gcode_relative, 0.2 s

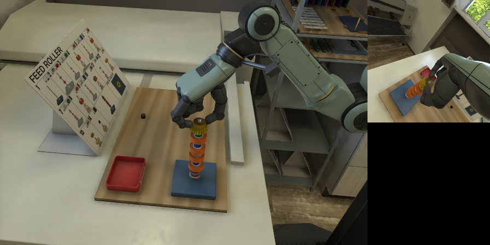R 580 2 218, 0 -1 -100, 96 26 0, 17, tips 23 31 129, 24 80 131, 8 54 76, -14 52 67. Base. Camera 660 531 663, -7 -77 -64, -100 6 3

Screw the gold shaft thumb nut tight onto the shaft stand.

G91 G1 X0.5 Y0.8 Z-0.1 A0.0 B0.0 C18.1 S16.8
